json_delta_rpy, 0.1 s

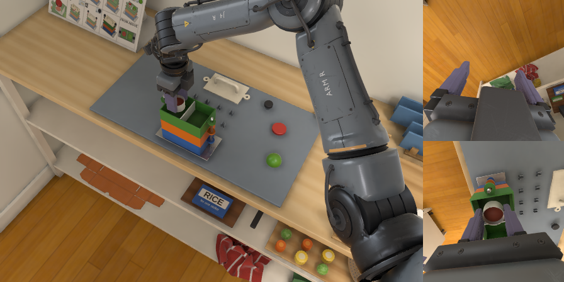R 216 -756 1010, 0 0 -100, -75 -66 0, 40. L 385 -76 832, 0 0 -100, 0 -100 0, 94. Base. Camera 360 -93 1794, -20 -53 -82, -95 32 2

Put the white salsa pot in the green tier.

{"right": {"position": {"x": -0.8, "y": -0.2, "z": -9.8}, "grip": 0.39}}
